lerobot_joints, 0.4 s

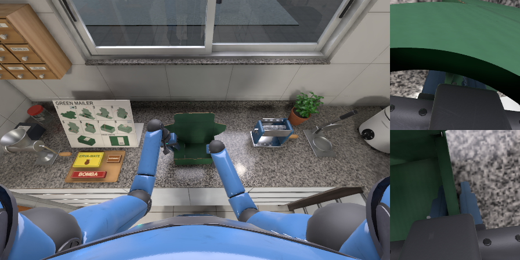R joints -17 2 92 -12 -71 17, 524 -123 24, 44 -8 -90, 1 -100 9, 17. L joints -5 12 90 19 -100 10, 506 105 74, 1 -32 -95, 2 -95 32, 26. Torso joints 836. Base. Head -1 56. Camera 96 0 851, 57 -1 -82, -1 -100 0
{"right_j1.pos": -17.3, "right_j2.pos": 1.7, "right_j3.pos": 92.0, "right_j4.pos": -12.3, "right_j5.pos": -70.7, "right_j6.pos": 17.2, "right_grip.pos": 18, "left_j1.pos": -5.2, "left_j2.pos": 12.1, "left_j3.pos": 90.0, "left_j4.pos": 18.9, "left_j5.pos": -99.7, "left_j6.pos": 10.0, "left_grip.pos": 28, "t1.pos": 835.8, "forward.pos": 0.0, "left.pos": 0.0, "turn_left.pos": 0.0, "pan.pos": -0.8, "tilt.pos": 55.5}

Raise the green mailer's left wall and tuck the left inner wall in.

{"right_j1.pos": -17.8, "right_j2.pos": 1.8, "right_j3.pos": 89.5, "right_j4.pos": -14.0, "right_j5.pos": -67.2, "right_j6.pos": 18.5, "right_grip.pos": 16, "left_j1.pos": -10.9, "left_j2.pos": 11.2, "left_j3.pos": 89.6, "left_j4.pos": 6.8, "left_j5.pos": -95.0, "left_j6.pos": 13.5, "left_grip.pos": 20, "t1.pos": 834.4, "forward.pos": 0.1, "left.pos": 0.0, "turn_left.pos": 0.0, "pan.pos": -0.8, "tilt.pos": 55.5}
